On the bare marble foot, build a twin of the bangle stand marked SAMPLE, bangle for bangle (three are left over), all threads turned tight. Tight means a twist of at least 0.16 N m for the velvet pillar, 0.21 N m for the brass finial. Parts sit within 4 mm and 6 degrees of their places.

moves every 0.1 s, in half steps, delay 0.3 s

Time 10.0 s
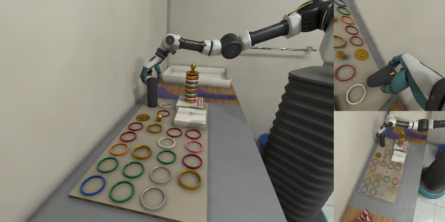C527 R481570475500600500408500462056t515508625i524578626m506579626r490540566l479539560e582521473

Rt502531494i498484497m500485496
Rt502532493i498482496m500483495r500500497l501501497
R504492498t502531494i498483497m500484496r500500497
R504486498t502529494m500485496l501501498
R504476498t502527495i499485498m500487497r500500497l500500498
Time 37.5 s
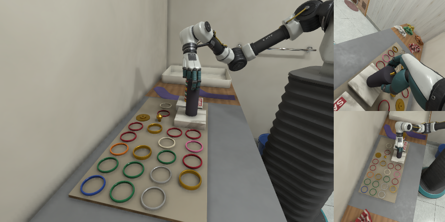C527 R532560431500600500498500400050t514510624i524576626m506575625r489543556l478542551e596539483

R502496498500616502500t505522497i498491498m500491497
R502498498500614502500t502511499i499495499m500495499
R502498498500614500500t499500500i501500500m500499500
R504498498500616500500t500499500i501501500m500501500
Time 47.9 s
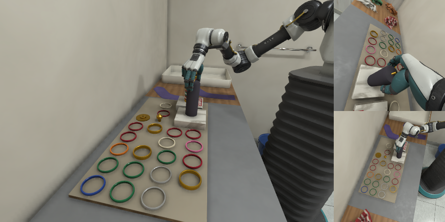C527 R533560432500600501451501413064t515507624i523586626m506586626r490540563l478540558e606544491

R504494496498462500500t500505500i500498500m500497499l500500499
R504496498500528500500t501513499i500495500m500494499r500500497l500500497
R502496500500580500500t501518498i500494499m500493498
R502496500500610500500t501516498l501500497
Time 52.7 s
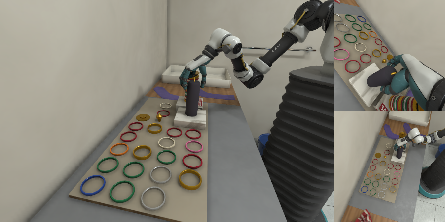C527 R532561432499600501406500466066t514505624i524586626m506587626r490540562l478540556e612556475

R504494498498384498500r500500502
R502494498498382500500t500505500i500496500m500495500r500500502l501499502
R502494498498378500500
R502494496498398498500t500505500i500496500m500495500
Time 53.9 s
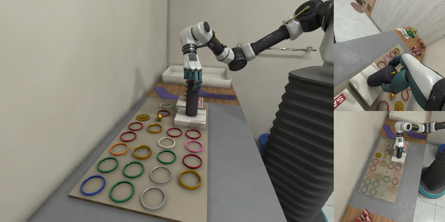C527 R533561432499600500513500401051t515513624i523579625m506579625r491540563l479539557e596539482

R502496498500582500500t501506500i500500499l500500498
R502498498500612502500r500501497l500500498
R504496498498620502500i500499500l500501498
R502496496498618502500m500498500
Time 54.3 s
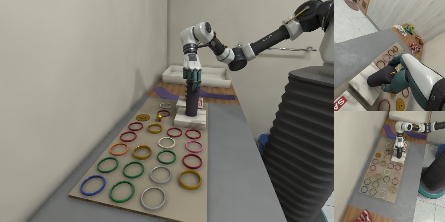C527 R532560432500600501491501400053t514512625i524580626m506580625r490540560l479539554e599540487

R502496496498616502500t502507499i500497500r500501498l500501499
R500498496500614502500t502510499i499494499m500494499l500501499
R500496498500616502500l500501499
R500496498500614502500t502509499i499496500r499501499l500501499
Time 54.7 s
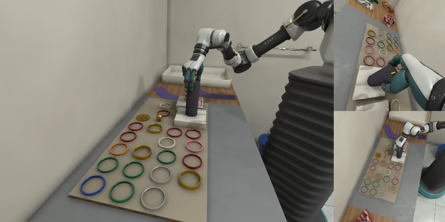C527 R533560432500600500432500427053t514512625i524580626m506580625r490541558l479540553e607544492

R502496498500616502500i500497500m500496499
R502496498502614500500t502507500i500498500m500497500r500501500
R504496498502582500500t501503500i500499500m500499500
R502496498502534500500t500499500i500501500m500501500r501499500
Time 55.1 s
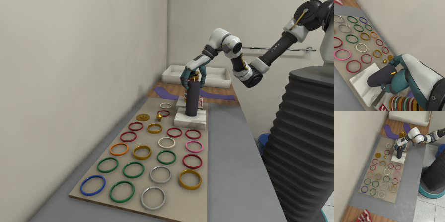C527 R532560432499600499400499491052t515512624i523579625m506579625r490542557l478542551e613558469

R502496500502472500500t500497500i500503500m500502500r500499500
R502496500502424500500t500495500i500505500m500504500
R504496502502396500500t500495500i500506500m500506500r500499504l500500502
R504496500500386500500t500497500l501498505
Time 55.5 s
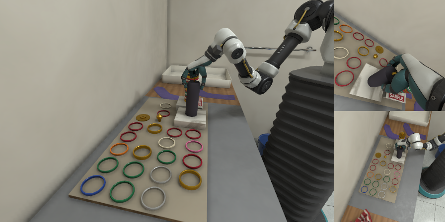C527 R532560432500600500405500533054t514511624i524580625m506581625r490542557l478542551e615560449

R504496498500384500500t500499500m500502500l500499503
R504496496498386500500t500501500r500499505l501498505
R504494496498386500500l500499504
R504494496498386498500r500500504
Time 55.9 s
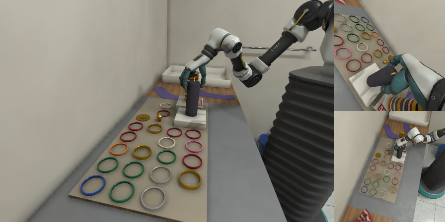C527 R532561432500600501408500461065t515506624i524586625m506586625r490541560l478540555e611555477

R504494496498384498500t500504500i500496500m500496500r499500503l500500502
R502494498498382498500t500505500i500495500m500495500
R502494498498380500500i500495500m500495500r500500501
R504494496498410500500t501500500i500499500m500499500
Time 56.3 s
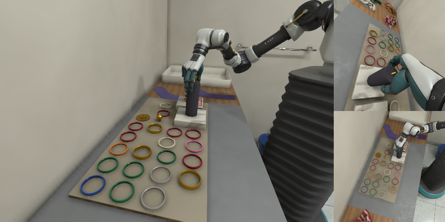C527 R533561432500600502458501409063t515508624i524586625m506585625r490540565l478539559e604542491

R504494496498458500500t501508500i500497500m500497500r500500499l501500499
R502496500500524500500t501517498i500493499m500493498r500500497l501500497
R502496500500578500500t501525497i499490499m500490498
R502498500500608500500t501518498i499494500m500494499r500500497
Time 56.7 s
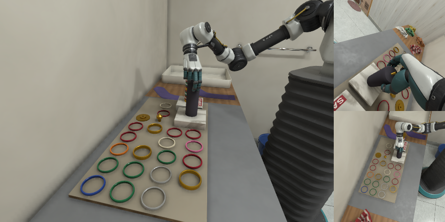C527 R533560431499600500513501401057t516510624i524581625m506581625r490540566l478539559e596539483

R504496498498618502500t501511499i499497500m500497500r500500497l501500498
R502496496498618502500t502506500i500498500m500498500l501500498
R502498496498616502500t502504500i500499500m500499500r500500497l500500498
R500498496498614500500t502503500r500500497l500500498
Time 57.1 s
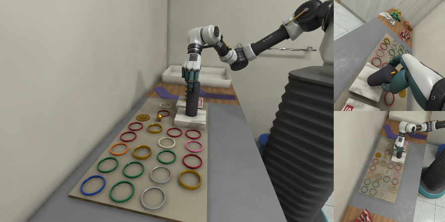C527 R533560432500600501467501406051t515513624i524580625m506579625r490540563l479539557e601540490

R500498496500614500500r500501498l500501498
R500498496500614500500t502505500i499498500
R502498498502616500500t502507499m500498499r500501499l500501499
R502498498502616500500t502510499i499496499m500496499
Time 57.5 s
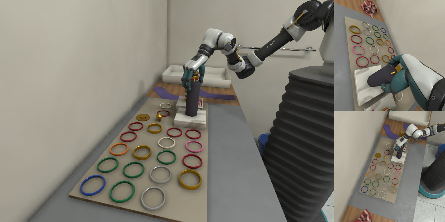C527 R533560432500600499412500452053t515512625i524580625m506580625r490540559l479539554e610551485

R504496498502590500500t501505500i500498500m500498500
R502496498t499499500i501500500m500501500r500500501
R502496500504486500500t500496500i500503500m500502500
R502498500502432500500t500495500i500505500m500504500
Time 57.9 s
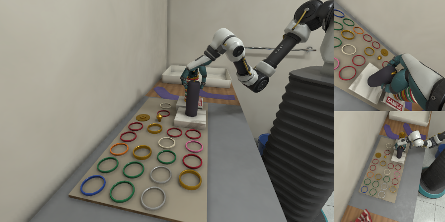C527 R532561432500600499403500523052t515512624i523579625m506580625r491541558l479541553e614560456

R502496500502398500500t500495500i500505500m500505500
R504496500500386500500t500498500i500504500r500499502l500500502
R504496498500386500500r500499503l500500503
R506496496500388500500m500501500r500499503l500499503
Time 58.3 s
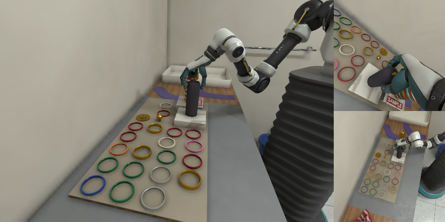C527 R532561432500600500400500509060t515508624i524583625m506583625r491541559l479541553e614560454

R504494496498388500500l500500503
R504494496498386498500r500500502l500500502
R504494498498384498500t500501500i500499500m500499500r499501504l500499504
R502494498498382498500t500505500i500495500m500495500
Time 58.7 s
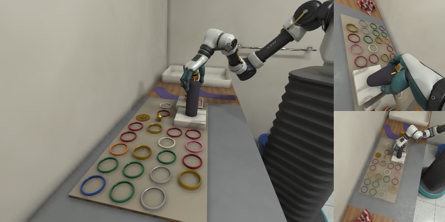C527 R532561432499600502419500441064t515507624i523586625m506586625r491540562l479540556e610552482

R502496498498378500500
R502494496498402500500t500505500i500495500m500495500
R504494496t500501500i500499500m500499500
R504496498500510498500t500507500i500497500m500497500r500500499l501500499
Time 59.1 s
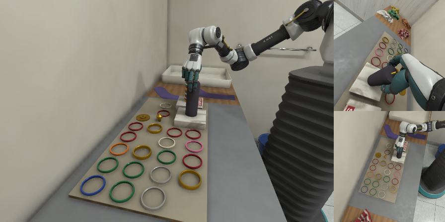C527 R533561432499600501481501402059t515509624i523583625m506583625r490540566l478539560e602541491

R504496500500568500500t500515499i500494500m500494499r500500497l501500497
R502496500500604500500t501522497i499491499m500491498
R502496498498618502500t502515498i499494499m500495498r500500497l501500497
R502496496498618502500t503513499i499493499m500494499r500500497l501500497
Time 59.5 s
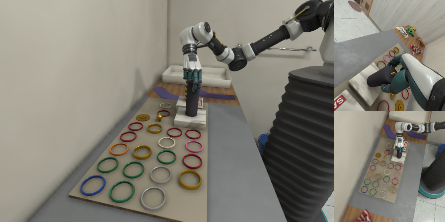C527 R533561431500600501505501400054t514511625i523580625m506580625r490540566l479539560e596539483

R502496496498616502500t502509499i500495499m500495499
R502496496498616502500t502507500i500496500m500496500r500500497l500500498
R500496496498614502500t502506500m500497500r500501497l500500498
R502496498500614500500t502506500i499497500m500498500l500501498
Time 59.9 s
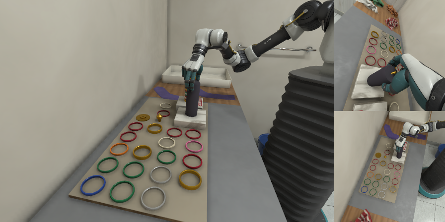C527 R533561432500600501431500428051t514513624i524579625m506579625r490540561l479539555e608546490

R502496498500616500500t503506500l500501499
R502496498502618500500r500501500l500501500
R502496498502598502500t501503500i500498500m500499500
Rt499500500i501500500m500499500r500499500l500499500
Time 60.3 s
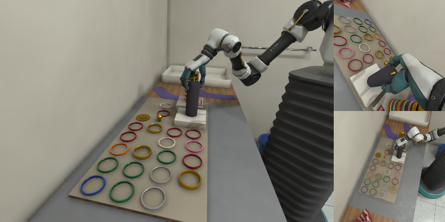C527 R532561432500600499402500483052t514512625i524579625m506579625r490541559l479540553e613557473

R502496500502498500500t499498500i500502500m500502500r500499500
R502498500502442500500t500496500i500504500m500504500
R502496500502406500500t501495500i500507500m500507500r500500501l501500501
R504496500500388500500m500505500r500500502
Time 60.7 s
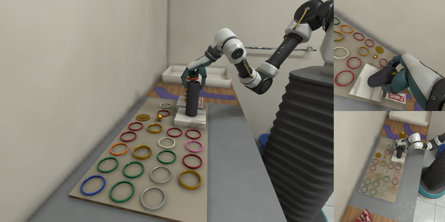C527 R532561432499600500406499533054t513511625i524579626m506580626r490541559l478540553e615560449

R504494498500386500500t501499500i500503500l500500502
R506496496500386500500r500500502l500500504
R504494496498386500500r500500502
R504496496498386498500r500500502
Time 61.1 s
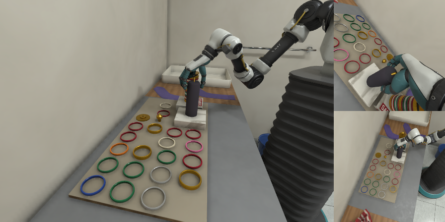C527 R532561432500600501403500476065t514506625i524586626m506586626r490540560l479540554e613559467

R504494498498384498500r500500502l500500502
R504494496498382498500t501504500i500495500m500495500r500500504
R502494498498380498500
R502494496498396498500t500504500i500495500m500495500l501500501
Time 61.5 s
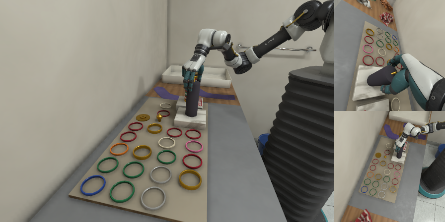C527 R533561432500600502451501413064t515507625i524586626m506586626r490540563l478539558e605543492

R502494496498440500500t500504500i500497500m500497500
Rt500504500
R504496500500500500500i500498500m500498499r500500499
Rt500511499i499495499m500495498r500500497l500500498
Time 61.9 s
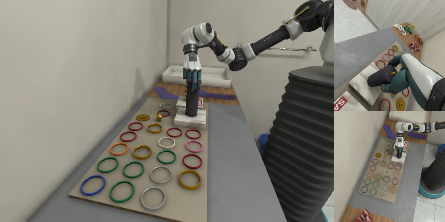C527 R533561431500600501511501401056t515510625i524581626m506581626r490540566l479539559e597539484

Rt501516498i499493499m500493498
Rt501515498r500500497l501500497
R502496498500504500500t501513498m500493499r500500497
R502496498500536500500t501511499m500494500r500500497l501500498
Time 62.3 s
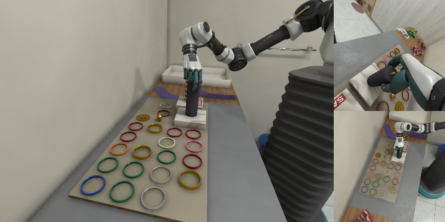C527 R533561432500600500514500401052t515512625i524579625m506579625r490540565l479539559e596539482

R502496498500578502500t500508500i500496500m500496500r500500497l500500498
R502496500500610502500t500507500i500498500m500497500r500500497l500500498
R502498500500618502500t500505500m500498500l500500498
R502498498498618502500i499499500r499501499l500501499
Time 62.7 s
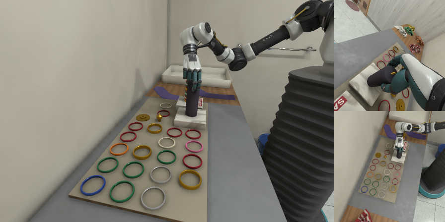C527 R533561431500600501501501400052t516511624i524578625m506578625r491540561l480539556e597539483

R502498498498614502500t501504500i499498500r499502500l500501500
R500498498498614500500r499501501l500500501
R500498498500614500500t502505500
R502498498502614500500t501506500i500497500m500497499
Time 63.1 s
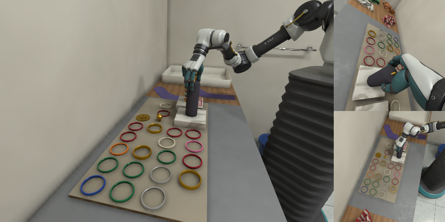C527 R533561432499600500427499432053t514511625i524579625m506579626r490541559l479540554e609547489

R504498498502614500500
R504498498502614498500i500498500r500501500
R504498498502584498500t501503500i500499500m500499500
R504498498502540498500t501499500i500501500m500500501r500499500
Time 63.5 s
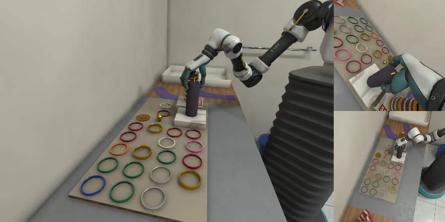C527 R532560432499600499401499490053t515511625i524579626m506578626r490541560l479540555e613558470

R502498498502478500500t501497500i500503500m500502500r500499500
R502498500502426500500t500495500i500505500m500504500
R502498500502394500500t500494500i500507500m500508499r500500502l500500502
R504496500502386500500t500496500m500506500l500499502
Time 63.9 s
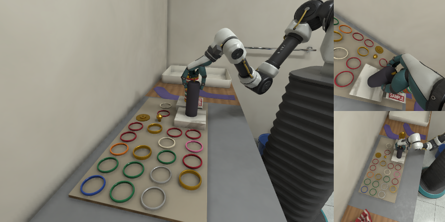C527 R532561432499600500406499534054t515510625i524579626m506580626r490541560l479540555e615560449

R506496496500386498500t500501500m500503500l501499503
R506496496500386498500r500500502
R506496496500386498500r500500502
R504496496498386498500r500500502l500500502
